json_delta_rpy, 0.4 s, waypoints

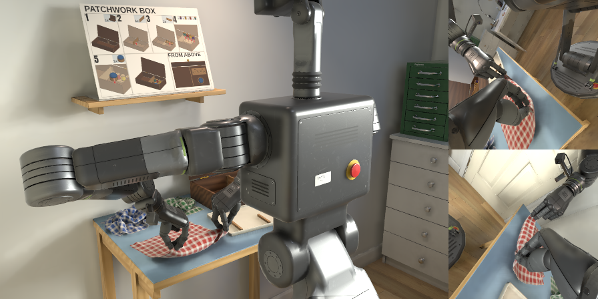R 279 38 62, 26 0 -97, -1 100 -1, 0, tips 13 42 124, 23 43 123, 4 50 126, -10 43 56, -22 42 51. L 276 218 61, 25 0 -97, 22 97 6, 0, tips 16 -43 122, 23 -56 125, 6 -52 123, -10 -43 56, -22 -42 51. Base. Camera -632 683 604, 79 -56 -26, -58 -81 -2

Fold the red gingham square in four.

{"right": {"position": {"x": 19.8, "y": 2.5, "z": 8.7}, "rotation": {"roll": 0.2, "pitch": 0.7, "yaw": 0.7}, "thumb": {"thumb_x": 3.5, "thumb_y": 18.8, "thumb_z": -7.6}, "index": {"index_x": -2.3, "index_y": -4.3, "index_z": -2.2}, "middle": {"middle_x": 0.9, "middle_y": -9.6, "middle_z": -4.9}, "ring": {"ring_x": -0.1, "ring_y": 0.3, "ring_z": -0.1}, "little": {"little_x": 0.4, "little_y": 0.0, "little_z": 0.0}}, "left": {"position": {"x": 16.9, "y": 2.7, "z": 7.7}, "rotation": {"roll": 0.4, "pitch": 1.0, "yaw": -1.9}, "thumb": {"thumb_x": 0.9, "thumb_y": -9.8, "thumb_z": -4.0}, "index": {"index_x": -0.9, "index_y": 5.4, "index_z": -2.3}, "middle": {"middle_x": 0.0, "middle_y": 1.9, "middle_z": -1.1}, "ring": {"ring_x": -0.5, "ring_y": 0.6, "ring_z": 0.5}, "little": {"little_x": 0.7, "little_y": 0.8, "little_z": 0.8}}, "base": {"forward": 0.1, "left": -0.2, "turn_left": 0.0}}
